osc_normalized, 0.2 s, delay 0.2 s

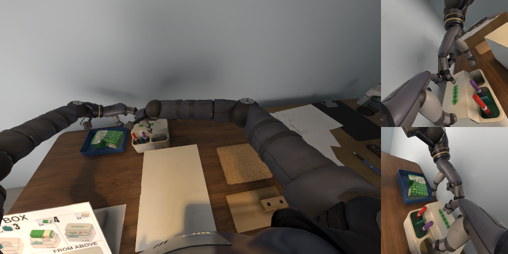R 599 136 187, 10 9 -99, 80 58 14, 75, tips 15 2 124, 24 92 125, 6 92 125, -10 42 63, -21 38 58. L 657 210 185, 12 -38 -92, -27 88 -39, 76, tips 15 -1 124, 23 -92 126, 6 -92 125, -10 -40 66, -22 -39 59. Base. Head -11 49. Camera 126 -13 678, 65 -12 -75, -19 -98 0

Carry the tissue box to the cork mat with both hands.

[0.056, -0.089, -0.008, 0.050, -0.038, 0.155, -0.59, 0.000, 0.000, 0.000, 0.000, 0.000, 0.000, 0.000, 0.000, 0.000, 0.000, -0.006, 0.004, -0.003, 0.006, 0.006, 0.000, 0.000, 0.000, 0.000, 0.000, 0.000, -0.58, 0.000, 0.000, 0.000, 0.000, 0.000, 0.000, 0.000, 0.000, 0.000, 0.000, 0.000, 0.000, 0.000, 0.000, 0.000, 0.000, 0.000, 0.000, 0.000, 0.000]
